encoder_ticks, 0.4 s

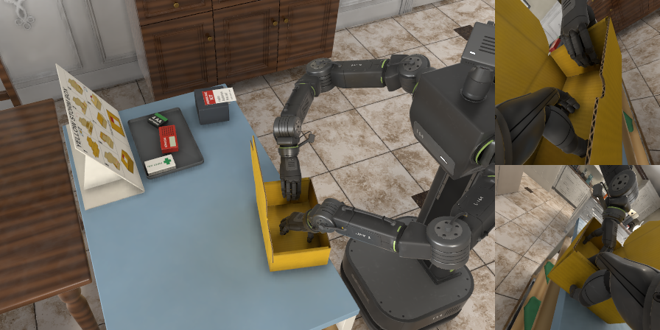R joints 63 48 -69 99 92 -58 -32, 514 -120 853, 2 4 -100, 28 96 5, 24, tips 14 36 101, 18 73 106, 3 73 105, -11 77 103, -23 72 92. L joints 89 28 -105 85 93 -40 -4, 566 29 836, -2 4 -100, -50 86 4, 60, tips 12 -3 104, 18 -75 105, 3 -76 105, -10 -76 102, -23 -77 91. Torso joints 648. Base. Camera 1000 731 2046, -24 -62 -74, -93 37 -1
2769,2592,1264,3173,3097,1387,1685,24,14,36,101,18,73,106,3,73,105,-11,77,103,-23,72,92,3063,2368,848,3015,3108,1596,1998,60,12,-3,104,18,-75,105,3,-76,105,-10,-76,102,-23,-77,91,648,0,0,2048

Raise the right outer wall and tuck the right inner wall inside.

2800,2569,1244,3161,3069,1336,1722,7,15,47,96,18,64,105,4,63,103,-11,73,102,-23,70,92,3057,2359,844,3001,3114,1587,1991,64,13,-4,104,17,-76,105,2,-84,107,-10,-76,102,-24,-77,90,648,0,0,2048
